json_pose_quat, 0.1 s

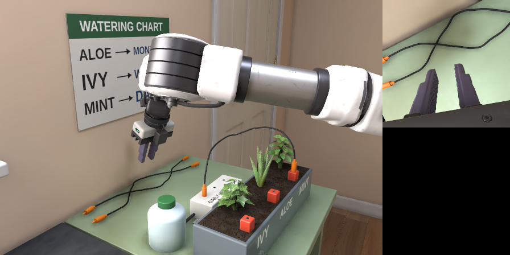R 867 -115 138, 37 -8 -92, -23 -97 -1, 24. Base. Camera 275 575 492, 51 -81 -29, -85 -53 0
{"arm": {"position": [0.867, -0.115, 0.138], "rotation": [0.019, 0.974, -0.116, 0.193], "gripper": 0.024}, "base": [0.000, 0.000, 0.000]}

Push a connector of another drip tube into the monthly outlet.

{"arm": {"position": [0.905, -0.098, 0.109], "rotation": [-0.008, 0.962, 0.012, 0.272], "gripper": 0.023}}
